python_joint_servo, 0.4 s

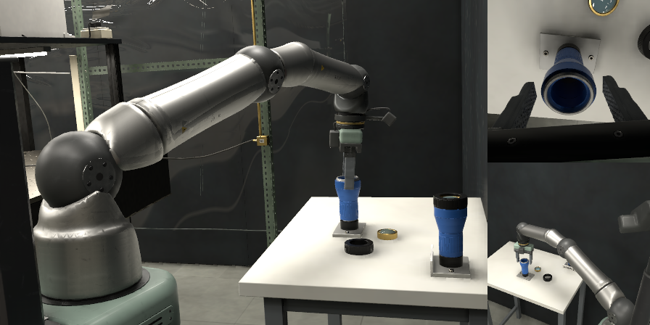R joints 16 67 19 36 -14 80 -120, 745 -118 121, -2 7 -100, -91 -41 -1, 74. Torso joints 579. Base. Camera -572 -633 410, 85 51 -16, 50 -86 -7
arm.servo_j([0.284, 1.177, 0.330, 0.630, -0.241, 1.396, -2.091])
arm.gripper.move(0.074)
torso.move(0.579)
base.move(0.000, 0.000, 0.000)

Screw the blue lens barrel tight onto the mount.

arm.servo_j([0.299, 1.148, 0.407, 0.708, -0.380, 1.341, -2.751])
arm.gripper.move(0.071)
